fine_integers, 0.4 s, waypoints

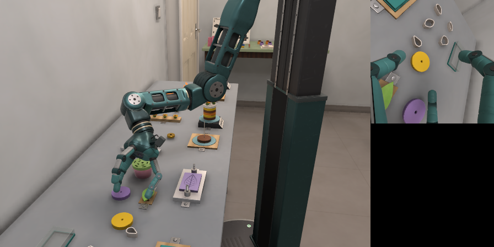R 491 280 86, 41 68 -60, 91 -27 32, 99, tips 0 -58 153, 50 29 153, -50 29 153. Base. Camera 456 970 560, -16 -90 -40, -98 18 -1
49059,27993,8610,-19543,-17077,-12304,9920,0,-5839,15305,4994,2884,15263,-4993,2883,15263,0,0,0

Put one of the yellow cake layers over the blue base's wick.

51652,30681,6378,-18044,-18631,-12751,9933,0,-5907,15293,5031,2904,15183,-5028,2903,15183,-1,0,6
